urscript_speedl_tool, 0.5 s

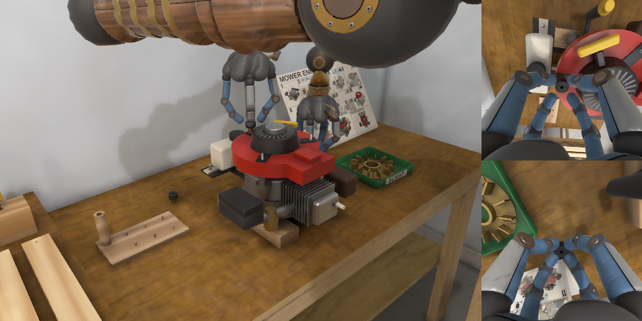R 218 554 1169, 0 100 0, -86 0 52, 20, tips 0 -20 177, 19 0 177, 0 19 178, -20 -1 177. L 10 380 1013, 0 100 -1, 100 0 2, 35, tips 0 27 179, 28 0 179, 0 -27 179, -27 0 179. Base. Camera 1373, -2 45 89, 100 4 0

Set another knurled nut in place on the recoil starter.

speedl(in_tool([0.000, 0.000, 0.000, 0.00, 0.00, 0.00]), a=5) # right
rq_move(249) # right
set_thumb([0.000, 0.000, 0.000]) # right
set_index([0.000, 0.000, 0.000]) # right
set_middle([0.000, 0.000, 0.000]) # right
set_ring([0.000, 0.000, 0.000]) # right
speedl(in_tool([0.000, 0.001, 0.021, 0.00, 0.00, -1.02]), a=5) # left
rq_move(228) # left
set_thumb([0.000, -0.016, 0.000]) # left
set_index([-0.012, 0.000, 0.002]) # left
set_middle([0.000, 0.011, 0.001]) # left
set_ring([0.014, 0.000, 0.000]) # left
set_base([0.000, 0.000, 0.000])
